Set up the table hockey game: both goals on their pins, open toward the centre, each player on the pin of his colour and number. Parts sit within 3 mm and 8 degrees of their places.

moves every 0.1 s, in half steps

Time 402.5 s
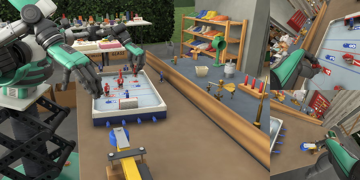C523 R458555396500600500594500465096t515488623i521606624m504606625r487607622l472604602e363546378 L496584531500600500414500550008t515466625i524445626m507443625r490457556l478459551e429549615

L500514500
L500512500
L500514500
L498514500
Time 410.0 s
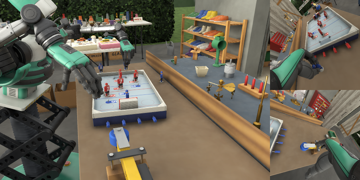C523 R458555396500600500594500465096t515488623i521606624m504606625r487607622l472604602e363546378 L480589585500600500456500590008t516468624i523444625m506446626r490458558l479459552e393548634

L522432412500470500500
L526438395500466500500
L527444387500466500500
L528450385498466500500
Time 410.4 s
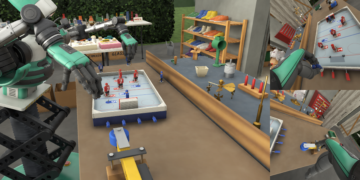C523 R458555396500600500594500465096t515488623i521606624m504606625r487607622l472604602e363546378 L486576562500600501436499576008t516468624i523444625m506446625r490458556l478459551e405549630

L528456383498464500500e588498457
L528462381500464500500
L530468379500464498500
L530482379498466498500
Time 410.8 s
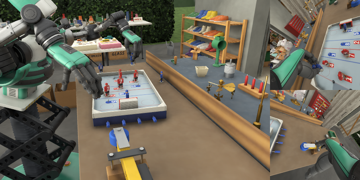C523 R458555396500600500594500465096t515488623i521606624m504606625r487607622l472604602e364546378 L493568536500600501418500557008t516468624i523444625m506446625r490458556l478459551e425549619

L528496385498466500500
L521516404500470500500e562492428
L516536427500476500500
L510546457498482500500
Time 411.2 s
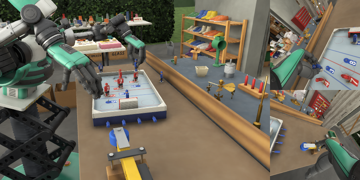C523 R458555396500600500594500465096t515488623i521606624m504606625r487607622l472604602e364546378 L497573517500600500408499539008t516468624i523444625m506446625r490458556l478459551e440548603

L505548478498488500500
L503540492500494498500
L500530498
L498518500
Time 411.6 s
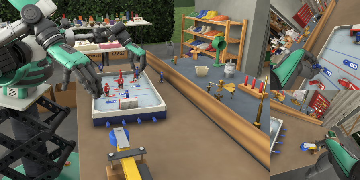C523 R458555396500600500594500465096t515488623i521606624m504606625r487607622l472604602e363546378 L498581515500600500406500535008t516468624i523444625m506446625r490458556l478459551e441551601

L498510500
Lt500480493i499509497m500512494r499499499
hold
L500500502
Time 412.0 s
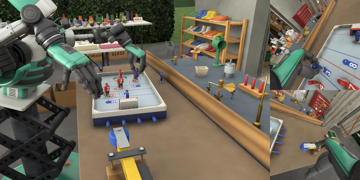C523 R458555396500600500594500465096t515488623i521606624m504606625r487607622l472604602e363546378 L498582515500600500406500535008t515468624i524445625m508446626r490457556l478458551e441552601

hold
L500500500
L502504500500498500500
L504510501
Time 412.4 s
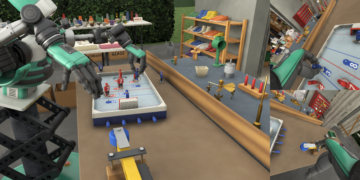C523 R458555396500600500594500465096t515488623i521606624m504606625r487607622l472604602e363546378 L498582515500600500406500535008t515468624i525445625m508446626r489457556l478458551e441552601

L504512499
L502512498
L500512500
L500514500t501479493i498507498m497513493
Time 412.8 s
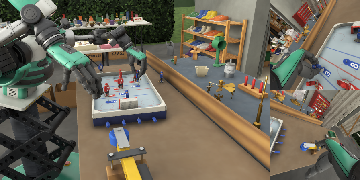C523 R458555396500600500594500465096t515488623i521606624m504606625r487607622l472604602e363546378 L499585515500600500406500534008t515468624i525445625m508446626r489457556l478458551e441553601

L500514500
L500514500
L498514500t502479493i498509497
L498514500
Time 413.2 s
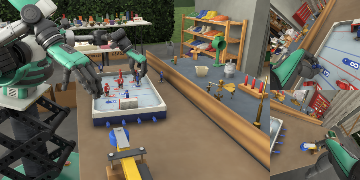C523 R458555396500600500594500465096t515488623i521606624m504606625r487607622l472604602e363546378 L499589515500600500406500534008t516468624i524444626m505446625r489457556l478458551e441555601

L500512502
L500508502
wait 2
Lt501484495i498507497m500509495
Lt500495498i499502499m500503498
Lt500501500i500499500m500499500
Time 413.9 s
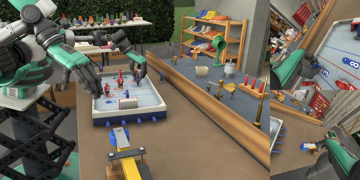C523 R458555396500600500594500465096t515488623i521606624m504606625r487607622l472604602e363546378 L499590515500600500406500534009t516469624i524443626m505446625r489457556l478458551e440555601

Lt500501500i500499500m500499500
Lt500502500i500498500m500498500
Lt500502500i500498500m500498500
Lt500505500i500493500m500493500r500501501l500501501
Lt500507500i500489500m500488500r500501502
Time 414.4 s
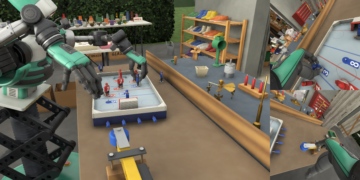C523 R458555396500600500594500465096t515488623i521606624m504606625r487607622l472604602e363546378 L499590515500600500406500534016t516472625i524440626m505442625r490457556l478459551e440555601

Lt499504500i500492500m501490500r500502506l500501504
Lt499501500r500501504
Ll501501506
Lt500499500r501502503l501500503
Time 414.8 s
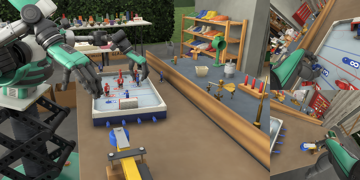C523 R458555396500600500594500465096t515488623i521606624m504606625r487607622l472604602e363546378 L499590515500600500406500534029t515476625i524432626m506432625r490459561l478460555e440555601

L500496500r501502503l500500503
L500486500r500501503l500500502e502488498
L500472500l501501502e502482498
L502460502r500499502
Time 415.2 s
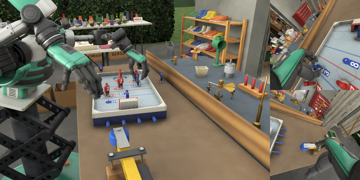C523 R458555396500600500594500465096t515488623i521606624m504606625r487607622l472604602e363546378 L499587515500600500406500534028t515475625i524432626m506432625r490461564l478461559e441553601

L507454507
L521466523500498500500
L537480541500494500500
L556496562500490500500
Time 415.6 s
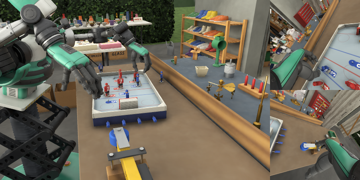C523 R458555396500600500594500465096t515488623i521606624m504606625r487607622l472604602e363546378 L503580520500600500405500533028t515475625i524432626m506432625r490460566l479461559e440551602

L570504578500488500500
L579510587500486500500e490500515
L581512592500484500500e492498511
L572514582500486498500e495498507
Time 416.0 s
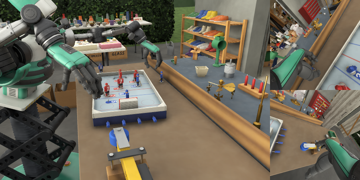C523 R458555396500600500594500465096t515488623i521606624m504606625r487607622l472604602e363546378 L519582538499600500403499523028t515475625i524432626m506432625r490460566l479461559e438551605

L561516569500488498500e500504500
L549514555500492498500
L537514541500494500500
L523514525
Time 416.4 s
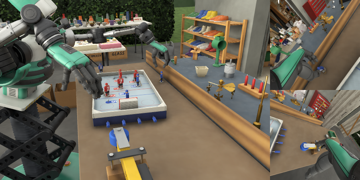C523 R458555396500600500594500465096t515488623i521606624m504606625r487607622l472604602e363546378 L530585551499600500401499516028t515475625i524432626m506432625r490460566l479461559e438552605

L512514514500498498500
L505512507
L502510502
hold
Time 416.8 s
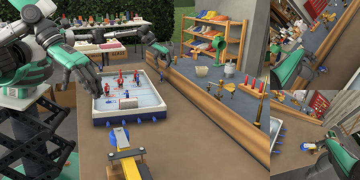C523 R458555396500600500594500465096t515488623i521606624m504606625r487607622l472604602e363546378 L532588553500600500401500516028t515475625i524432626m506432625r490460566l479461559e438553605

hold
hold
hold
L498504500
L498512500
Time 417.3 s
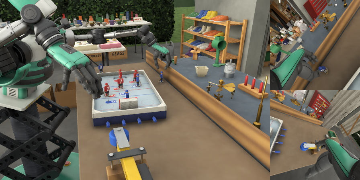C523 R458555396500600500594500465096t515488623i521606624m504606625r487607622l472604602e363546378 L532588552500600500401500516028t515475625i524432626m506432625r490460566l479461559e438553605

L500524500502502500500
L500532500i499500499
L502538502m500497501
L503544504t500496500i500505500m500500501
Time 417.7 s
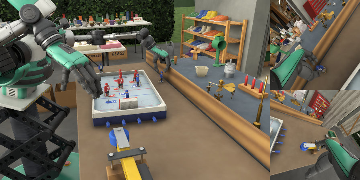C523 R457555396500600500594500465096t515488623i521606624m504606625r487607622l472604602e363546378 L531593552501600500401501517025t515475625i523432625m506438624r490460566l479461559e438555605

L505542505t500494500i500504500m500502501
L505540507t500494500i500505500m500502502
L507536509t500495500i500506500m500503501
L507534509t500495500m500504501
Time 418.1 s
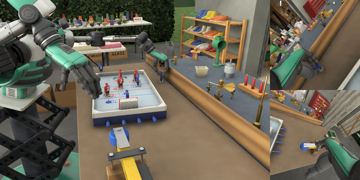C523 R457555396500600500594500465096t515488623i521606624m504606625r487607622l472604602e363546378 L531599552502600501401502517013t515469625i524438625m507444625r490460566l479461559e437558605

Lt500499500i500505500m500498501
L503506504i500506500
Li500506500
Li500506499
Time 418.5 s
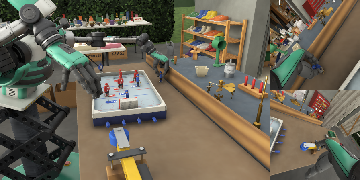C523 R458555396500600500594500465096t515488623i521606624m504606625r487607622l472604602e363546378 L531599552502600501401502517010t515470625i524444626m507446625r490460566l479461559e437558605

L505504505t500489497i499503498m499503499
L505492505t501481494i498505497m499506497r500500498l500500498
L503474504t503475491i498508496m499509495r500500497
L502442500t502477492m499508496l501500497e504472499
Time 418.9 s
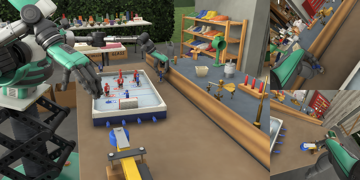C523 R458555396500600500594500465096t515488623i521606624m504606625r487607622l472604602e363546378 L532598552500600501401500517007t515468625i524445625m506447625r491460564l479461558e437557605

L497416494i498509497r500500497
L483402478r500500497l501499497
L467398459t501484496i498506498m500507497
L450406439t501484495i498507497r499500497l500500498
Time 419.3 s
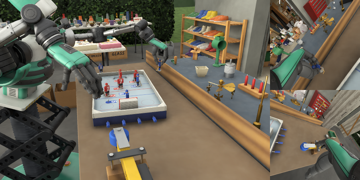C523 R458555396500600500594500465096t515488623i521606624m504606625r487607622l472604602e364546378 L528578548500600500401500516007t515468625i524444626m506446625r491460561l480460555e439550604

L436424423t502482494i498508497m500508496l500500498
L425448411500502502500t502479493i498509496m499509495r500499497l500500498e513474480
L418468402t502479492i498510496m499510494r500499498l500499498e513476478
L415484400
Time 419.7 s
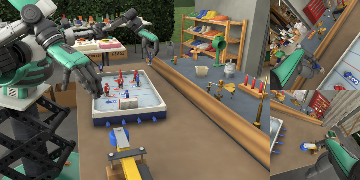C523 R458555396500600500594500465096t515488623i521606624m504606625r487607622l472604602e363546378 L513566529500600500401500517007t515468625i524444625m507446625r490460558l479460552e441544600

L415496398r499499499l500499499
L415506398
L415512398e523492449
L415516398m498510495r500498499l500499499
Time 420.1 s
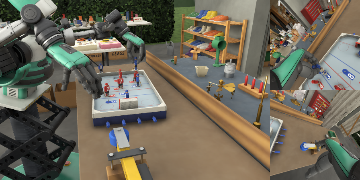C523 R458555396500600500594500465096t515488623i521606624m504606625r487607622l472604602e363546378 L494567507500600500401500517007t516467624i524444625m507446625r490459557l478459552e446543590

L415518398
L415522400
L418522404498502502500e517496420
L427524413
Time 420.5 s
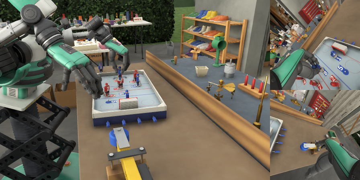C523 R458555396500600500594500465096t515488623i521606624m504606625r487607622l472604602e363546378 L476571485500600500402500517007t515467624i524444625m505446625r490457556l478458551e451542574

L439524427
L451528443
L465528459t501482494i498508497m500509496
L479526477t501485496i499507498m500507497
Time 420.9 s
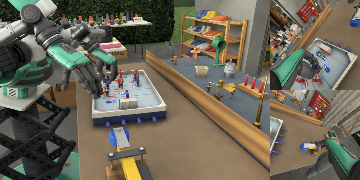C523 R458555396500600500594500465096t515488623i521606624m504606625r487607622l472604602e363546378 L466577472500600500402500518007t515467624i524444625m506446625r490457556l478458551e452544561

L491524491
L496518497
L500512500i498507497
hold
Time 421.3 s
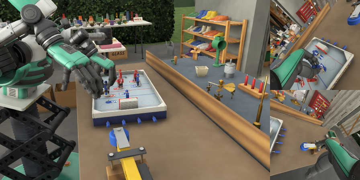C523 R458555396500600500594500465096t515488623i521606624m504606625r487607622l472604602e363546378 L464581470500600500402500518007t515468625i524444626m506446625r490457556l478458551e452546560

hold
hold
L500504498503500496500
L503508496505500495500
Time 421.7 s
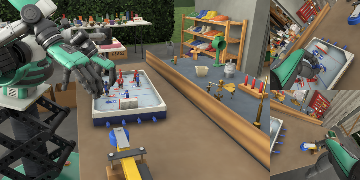C523 R458555396500600500594500465096t515488623i521606624m504606625r487607622l472604602e363546378 L465582470501600500402501518008t515468625i524444625m506446625r490457556l478458551e452546559

L503512494507500495500
L503512494504500497500
L502514498
L500514500500500498500
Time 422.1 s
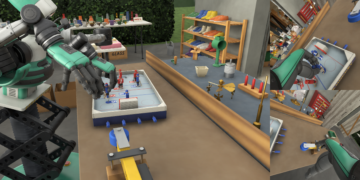C523 R458555396500600500594500465096t515488623i521606624m504606625r487607622l472604602e363546378 L465585470503600504402503518008t515468625i524444625m506446625r490457556l478458551e452546557

L500514500e500498500
L500514500
L500514500
L500514500
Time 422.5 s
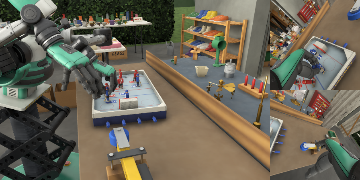C523 R458555396500600500594500465096t515488623i521606624m504606625r487607622l472604602e363546378 L465588470504600504402503518008t515468625i524444625m506446625r490457556l478458551e452546557

L500512500
L500508500
hold
Lt501483494i498508497m500509495
Lt501481494i498509497m500510495
Lt502479492i498510496m499510494
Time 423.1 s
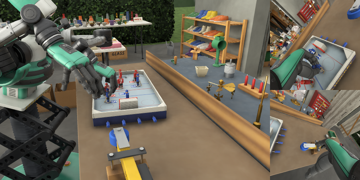C523 R458555396500600500594500465096t515488623i521606624m504606625r487607622l472604602e363546378 L466589469504600504402503518007t515468625i523444625m507446625r490457556l478458551e452547557

Lt501484495i499507497m499508496
Lt500495499i500502499m500503499
Lt500501500i500499500m501499500
Lt500501500i500498500m500499500
Lt500502500i499498500m500498500
Lt500502500i499497500m500498500
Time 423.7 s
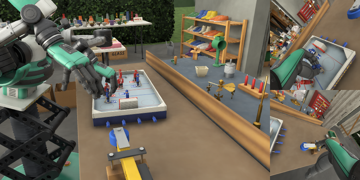C523 R458555396500600500594500465096t515488623i521606624m504606625r487607622l472604602e363546378 L466590469504600504402503518012t515470625i524442625m507445625r490457556l478458551e452547557

Lt500505500i500494500m500492500r500501501l500501501
Lt500507499i500490500m500488500r500501502
Lt500504499r500502506l501502505
Lt500501499i500495500r500501504l501501503
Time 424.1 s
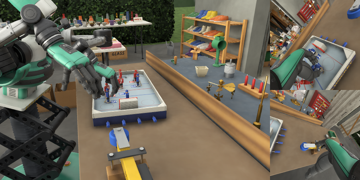C523 R458555396500600500594500465096t515488623i521606624m504606625r487607622l472604602e363546378 L466590469504600504402503518027t515476624i523433625m507434625r490459558l478459553e452547557

Lt500499500l501501506
Lr500502503
L500496502r500502503l500501504
L500486502r500501503l500500502
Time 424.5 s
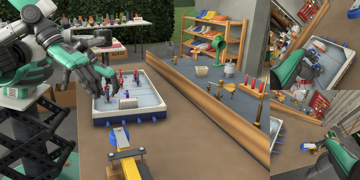C523 R458555396500600500594500465096t515488623i521606624m504606625r487607622l472604602e363546378 L466590470504600504402503518028t515475624i523432625m507432625r490461563l479461559e452547557

L500470500
L500446500r500499501
L500426500r500499501e497462496
L498418500r500499501e494440499
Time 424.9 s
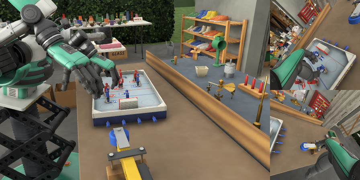C523 R458555396500600500594500465096t515488623i521606624m504606625r487607622l472604602e363546378 L466579470504600504402503518028t515475624i523432625m507432625r490460565l478461560e452543557

L498420500e488420498
L500440500r500500501e488432502
L502460500e490458499
L502482500
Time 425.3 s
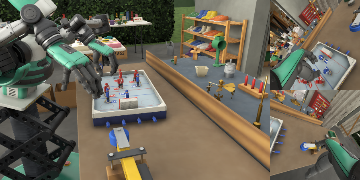C523 R458555396500600500594500465096t515488623i521606624m504606625r487607622l472604602e363545378 L465566470504600504402503518028t515475624i523432625m507432625r490460566l478461560e450529557

L500494500
hold
hold
hold
B492502500
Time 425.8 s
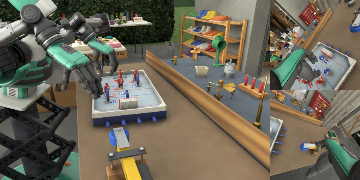C523 R458555396500600500594500465096t515488623i521606624m504606625r487607622l472604602e363546378 L465565470504600504402503518028t515475624i523432625m507432625r490460566l478461560e450529557

B478505501
B464508501
B453511501
B445513501
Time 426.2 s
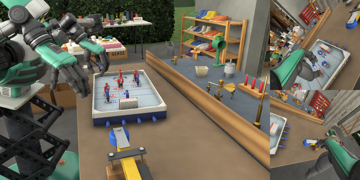C523 R445555401500600500594500466096t515488623i521606624m504606625r487607622l472604602e351545383 L453565474504600504402503518028t515475624i523432625m507432625r490460566l478461560e436529562

B443513501
B447512501
B454511501
B465508501
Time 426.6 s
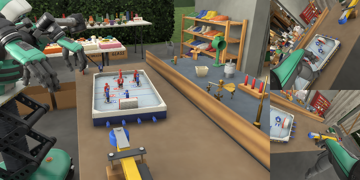C523 R422555409500600500594500466096t515488623i521606624m504606625r487607622l472604602e328546390 L429565482504600504402504517028t515475624i523432625m507432625r490460566l478461560e414529570

B480505501
hold
hold
hold
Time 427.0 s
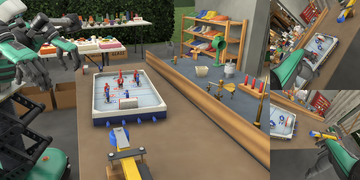C523 R417555411500600500594500466096t515488623i521606624m504606625r487607622l472604602e324546392 L424565484504600504402504517028t515475624i523432625m507432625r490460566l478461560e409529572

hold
hold
hold
hold
